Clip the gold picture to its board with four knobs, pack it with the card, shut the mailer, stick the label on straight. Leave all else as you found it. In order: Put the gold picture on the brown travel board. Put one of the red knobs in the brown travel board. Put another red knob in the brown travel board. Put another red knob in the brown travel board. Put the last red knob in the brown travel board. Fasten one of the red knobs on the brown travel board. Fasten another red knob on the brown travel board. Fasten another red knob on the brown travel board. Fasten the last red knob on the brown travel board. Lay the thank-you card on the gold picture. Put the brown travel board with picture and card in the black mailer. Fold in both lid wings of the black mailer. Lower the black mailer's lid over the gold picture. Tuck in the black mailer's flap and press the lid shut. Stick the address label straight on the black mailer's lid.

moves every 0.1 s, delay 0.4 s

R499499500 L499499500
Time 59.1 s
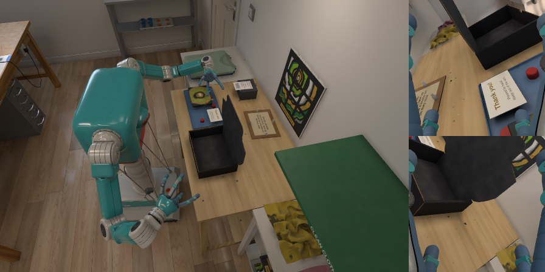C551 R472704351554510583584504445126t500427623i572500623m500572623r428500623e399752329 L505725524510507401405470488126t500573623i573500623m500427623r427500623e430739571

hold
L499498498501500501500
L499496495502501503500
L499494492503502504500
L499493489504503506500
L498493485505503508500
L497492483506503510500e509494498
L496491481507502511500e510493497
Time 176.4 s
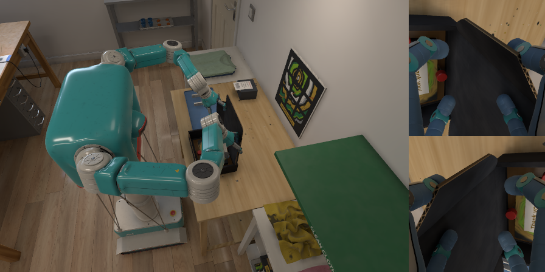C551 R526712401545589510433526570073t500456623i542500624m500542624r461500623e493647327 L512713464545588511529474592073t500544623i542500623m500458623r461500623e453667522

R491498511502494502500 L497498486498506501500t500497500m500501500
R491498510500488502500t500504499i499500499m500499499 L497497488499511502500t500494499i494500499m500506499r507500499
R492498508498484502500t500506499i493500499m500493499r507500500 L496497490501515502500t500490498i487500498m500513498r515500498
R492497506497482501500t500511498i486500497m500486497r516500498 L496497493502518501500t500485497i481500496m500519496r521500496
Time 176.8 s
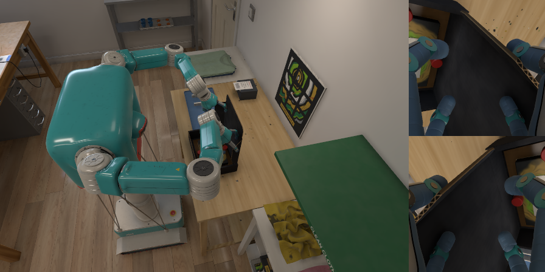C551 R523712405545589512443518580073t500456623i542500624m500542624r456500623e493648330 L511712459546588509516482597072t500544623i542500623m500458623r455500624e455670519

R493497505497482501500t500516497i480500495m500480495r524500496 L496496493503519501500t500499500i505500501m500495501r498500501
R494497504497484500500t500501500i506500501m500506501r499500500 L496496494502516501500
R495497503499490500500r492500501 L498496496501509500500m500487502
Rt500495501
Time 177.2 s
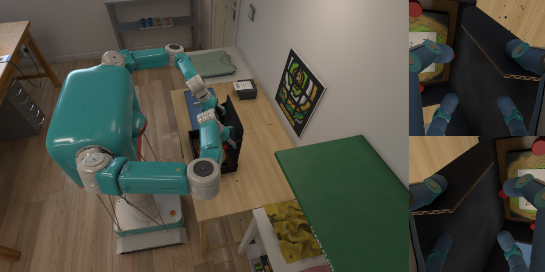C551 R520711409540590518430517569069t500456623i538500623m500538623r455500623e493648330 L510712454544590502532483593063t500542623i534500622m500466622r463500622e456670518

hold
Lt500497500
Lt500496500
Rt500502500 L499497499500502500500t500495500
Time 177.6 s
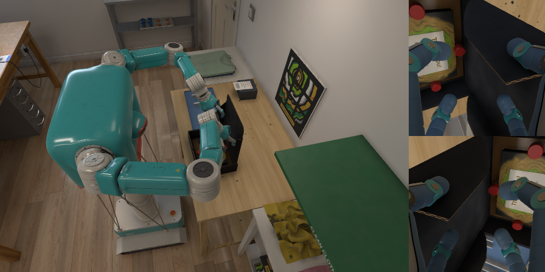C551 R519711410536591522419519556068t500457623i538500623m500538623r461500623e493648328 L509712453542590496547481586072t500545623i541500623m500460623r459500623e455669519

R499491497498496502500 L497491502501504502500
R499481491497492504500t500503500 L494481507501508504500t500494500
R500475487496490505500t500504499 L493475512501510506500t500495499e495480511
R500475485496489506500 L493475514502511507500e494479512
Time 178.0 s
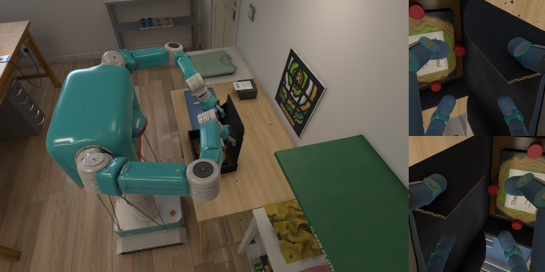C551 R519711410536591522419518556073t500455624i542500623m500542623r458500623e493648328 L509712453542590496548481586073t500545623i542500623m500458623r458500623e455669519

R504479482496487506500 L496479519502513506500
R509485478496484506500 L500485525501515506500t500500499
R514489476497483505500t500499501 L503489528501516506500t500502501
R516492476498483504500 L503492530501517505500t500503501
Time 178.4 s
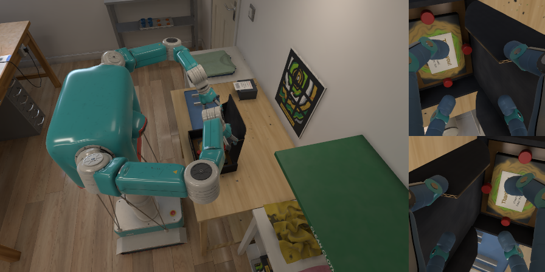C551 R519704405528594521413516546071t500458623i542500623m500542623r458500623e492643325 L506704457535593493558484580069t500541623i542500623m500458623r458500623e454664522

R517495476498482504500t500499500 L505494530501517504500
R519496476498482505500 L508496530500517504500t500501500
R525500484498486506500 L515501526499514506500
R531505494498491507500 L525505520499510507500
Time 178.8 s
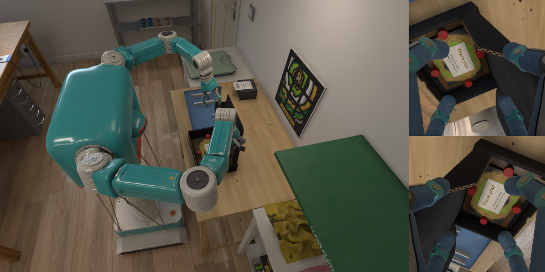C551 R523698396515596522403510524070t500459623i542500623m500542623r458500623e491641318 L506699467524596487576490564069t500541623i542500623m500458623r458500623e449658528

R529510503498495507500 L528510511499506507500
R523513509499498506500 L526513502499502506500
R513513513500499503500 L517513495498500503500
R503511515502500501500 L509511488497500500500
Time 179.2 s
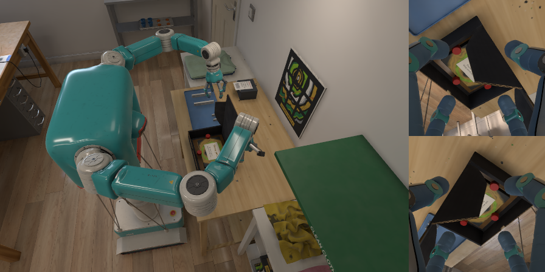C551 R534698387503598522400502501071t500458623i542500623m500542623r458500623e491643316 L511698479513597482589497545070t500542623i542500623m500458623r458500623e446657531

R497508515505500500500 L504508485496500498500
R495504515507500501500 L502504484494500498500
R495502515508500502500 L502502484492500498500
R494502516509500502500 L502501484491500498500
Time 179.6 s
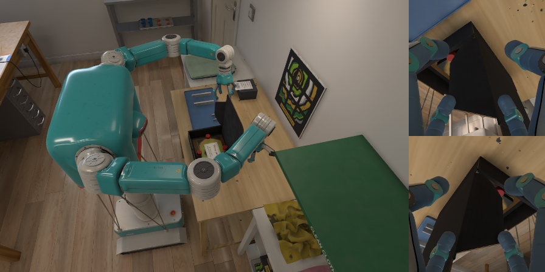C551 R542704392494598521400495497071t500458623i542500623m500542623r458500623e493648330 L521704480505597478590505542070t500542623i542500623m500458623r458500623e454659523

R490503513508500501500 L496503485492500498500
R484505507506500501500 L488505486494499498500m500499500
R479506502504501501500m500502500 L481506489496499499500
R476507497 L476507492
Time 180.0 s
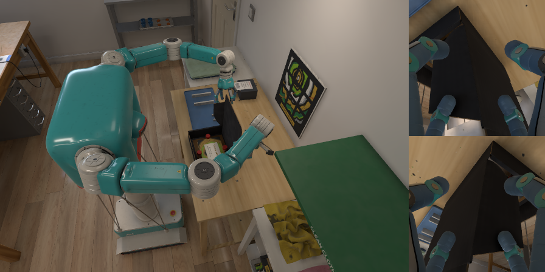C551 R541706399492595531400493496071t500458623i542500623m500542623r458500623e494652332 L523707473507595468591507541070t500542623i542500623m500458623r458500623e455663521

R475508495 L475509493499500500500
R475511494501500500500 L475510494m500497501
R476513494 L477513495
R478516495m500503500 L478515495499500500500
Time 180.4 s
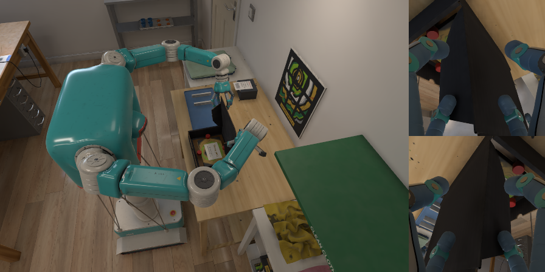C551 R534709401490592539400491496070t500458623i542500623m500541623r458500623e493655327 L518710467509592461591508541069t500542623i542500623m500459623r458500623e452667524

R480518496 L480517495m500498500
R482519496 L482519496m500498500
R484520496e497506492 L484520496
R486522497r502500501 L486521496
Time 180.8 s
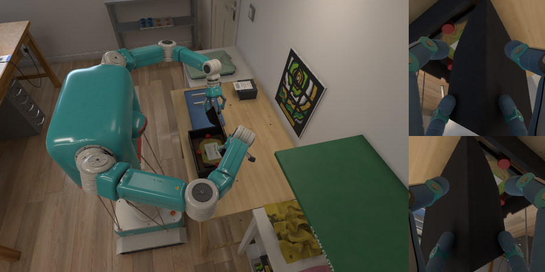C551 R523715399490591540400491496071t500458623i542500623m500542623r457500623e491657318 L508715465509591461591509541071t500542623i542500623m500458623r458500623e446670529

R487523497m500499500 L487522497
R487523497m500497500r504500501 L487523497m500502500
R487523497m500496500r505500500 L487523497
R487524498m500496500r506500500 L487523496m500503500
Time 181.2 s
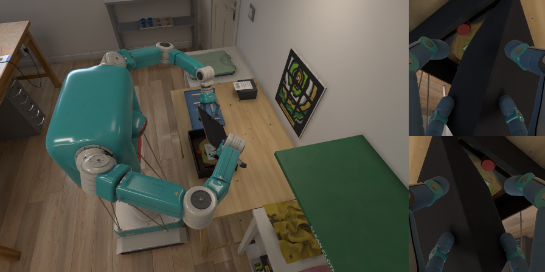C551 R516724397490591540400491496074t500458623i542500623m500545623r456500623e490661314 L500724463509591460591509541073t500542623i542500623m500455623r457500623e442675532

R488524498m500496500r507500500 L488523496r503500500
R489524498r508500500 L489523496m500502499r504500499
R492517499 L492516497
R495507500r510500500 L496506498
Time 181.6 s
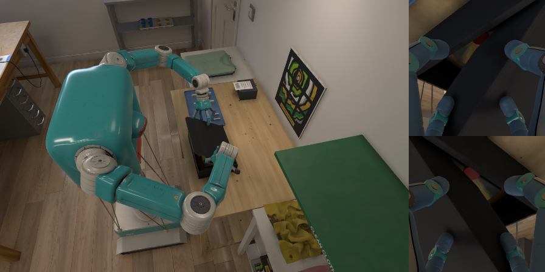C551 R510734396490591540400491495073t500458623i542500623m500544623r454500624e489665311 L495735462509591460591509541072t500542623i542500623m500456624r456500623e438680533

Rr512500500 L497505498501500501500r506500501
Rm500501500r513500500 Lm500499500r507500501
Rt500498500i503500500m500503500r512500500 Lt500502500i502500500m500497501r506500502
R496501499t500489500i511500500m500513500r504500501 L496500500t500510500i510500500m500487501r497500502
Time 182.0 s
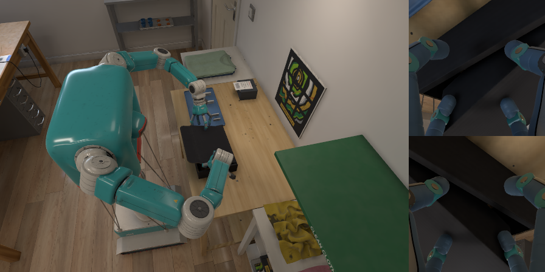C551 R507741395491591541400492496070t500458623i542500623m500541623r452500623e487670310 L492742461510591459591508541069t500542623i542500623m500459623r454500622e435684533

R497495496t500481500i519500500m500525499r493500502 L496494504t500518500i519500500m500475500r486500502
R500489492t500475500i525500500m500537497r482500502 L496488508t500518500i518500500m500472498r481500501
R502484489t500482501i522500500m500538493r476500500 L497483511i512500499m500476496r485500499
R503482485i513500499m500529490r478500497 L495482515m500484496r493500499
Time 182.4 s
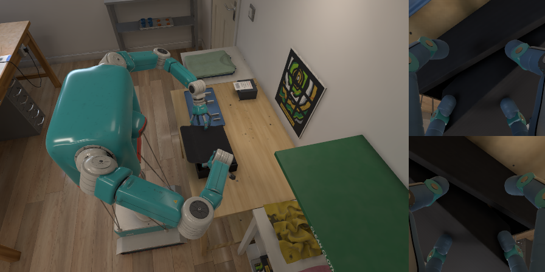C551 R507741395491590542400491496071t500457623i543500623m500541623r452500623e487670310 L491742461511591459591508541071t500543623i543500623m500459623r454500623e435685533

R504482481t500495500i505500499m500504499 L495482521m500499500r499500499
R506481477t500497499m500490505r499500499 L496481526501500500500m500508502
R507479474500500499500m500488506r504500501 L498481529502500499500m500510502
R510471481499497496500m500494502r504500501 L512487525505500495500
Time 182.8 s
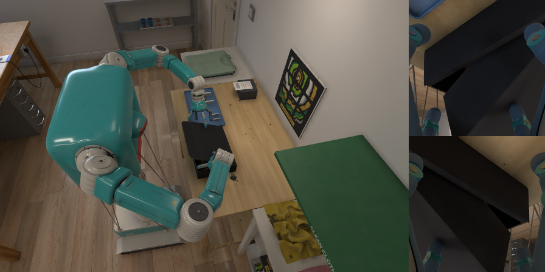C551 R507737390490591540401491496126t500431624i571500624m500581620r430500625e487667307 L490737465509591460591509541119t500562624i561500623m500430622r437500624e433682535

R514462492498493492500m500499499r501500499 L532494517510501491500m500504501
R516458504498490489500m500502498r498500498 L545498510512501489500
R516459513498488489500m500503497r497500497 L550499504511501489500
R514462521499487489500r496500497 L550499499509502490500
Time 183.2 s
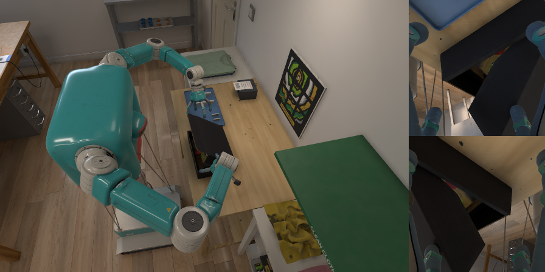C551 R510728380491592539400492495126t500427623i573500623m500572625r428500625e484662299 L489730477511592462591506542115t500563623i562500623m500435623r437500623e427675541

R511467526499486490500 L549499494507503491500
R510471530499485491500 L547501487503504492500
R508475534500484492500e511489530 L544504480499504494500
R505479537501484493500m500501500e510490532 L539509473496504496500
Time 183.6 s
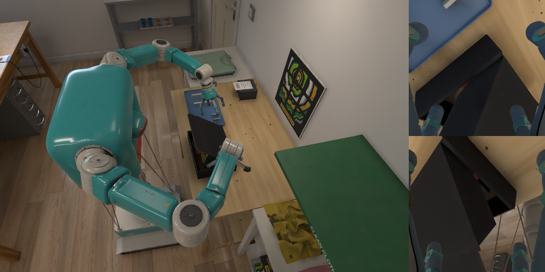C551 R518711383500593536402508479126t500427623i573500623m500570625r430500626e485653300 L510729481525594477591485539112t500563623i562500623m500437623r437500623e436674536

R503482540502484495500 L534514468493505497500
R500484542503483496500 L530517465491505498500
R498484543504483497500 L526520464489504499500
R497485541504484498500 L522522464489504499500
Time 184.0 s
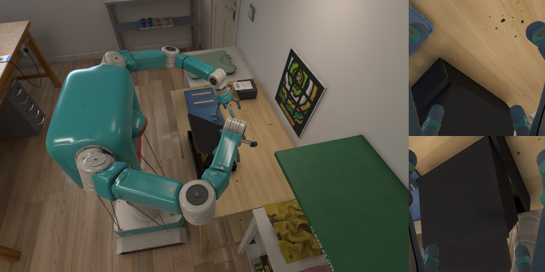C551 R522699398504593536412520457126t500427623i573500623m500572623r428500623e490647312 L530731475533592478591476533112t500563623i562500623m500438623r437500623e449676524

R495487538505485499500 L519522466490504499500
R493487538506486499500 L514517474492502499500
R492486538507485500500 L506508488
R493487532506487500500 L501501499500500500500
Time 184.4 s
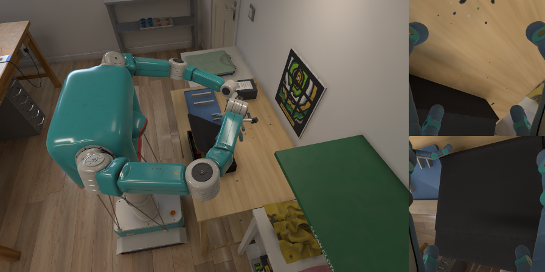C551 R523692416499591541427527437126t500427623i573500623m500573623r427500623e493646328 L544740459532587462593478529112t500563623i562500623m500438623r437500623e458683506

R495492516503494500500 L499499501
hold
R500499498
hold
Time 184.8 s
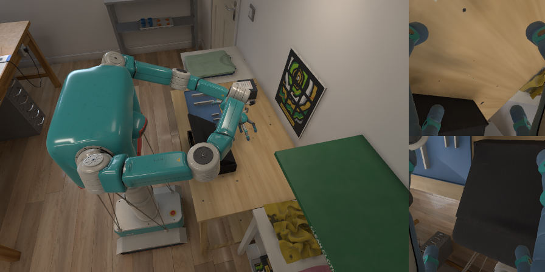C551 R520687433490587548443534425126t500427623i573500623m500573623r427500623e493647343 L549746449532583453594480528112t500563623i562500623m500438623r437500623e463686490

hold
hold
hold
L498498500
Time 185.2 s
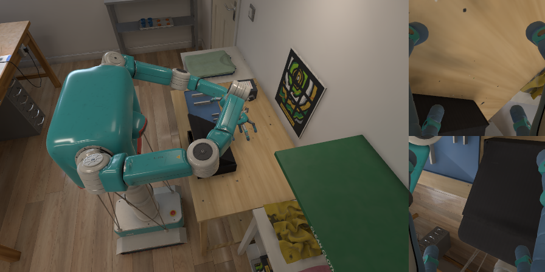C551 R520686435489587549445535424126t500427623i573500623m500573623r427500623e493647346 L549746449531583454594480528112t500563623i562500623m500438623r437500623e463685489

hold
L499498500
hold
hold
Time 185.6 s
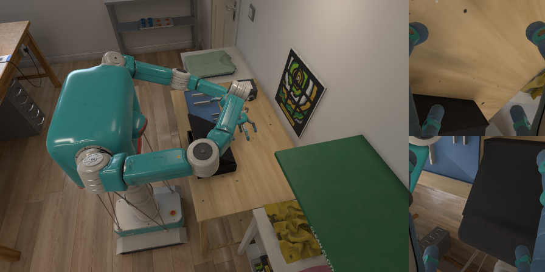C551 R520686435489587549445535424126t500427623i573500623m500573623r427500623e493647346 L549746449531583454594480528112t500563623i562500623m500438623r437500623e463685489

R482505496500500499500 L496500499
R465513492500500497500 L493502498
R460518489501500496500 L492503498
R461521490501500495500 L493503498500499500500
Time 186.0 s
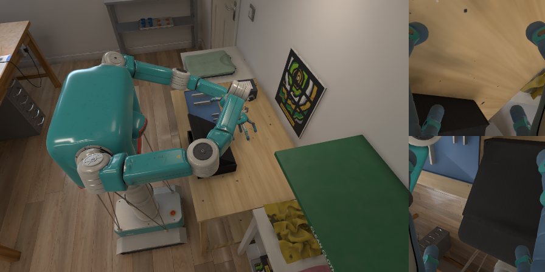C551 R520686435489587549445535424126t500427623i573500623m500573623r427500623e493647346 L549746450531583454594480528112t500563623i562500623m500438623r437500623e463686490

R464524492498500493500 L493504499
R467528494496500492500 L493503499
R469530496494501492500 L495501499
R472533497492502492500
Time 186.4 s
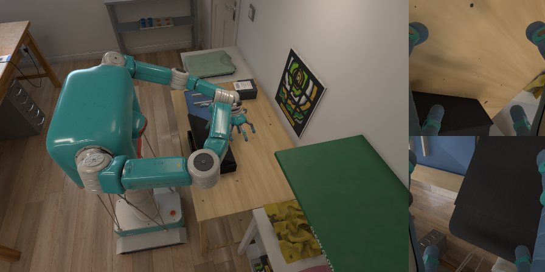C551 R506692432493587549447538425126t500427623i573500623m500573623r427500623e494649338 L546748449531583454594480528112t500563623i562500623m500438623r437500623e462687492

R475535497491502491500
R478537498491502491500
R481538498492502491500
R484539498494502491500
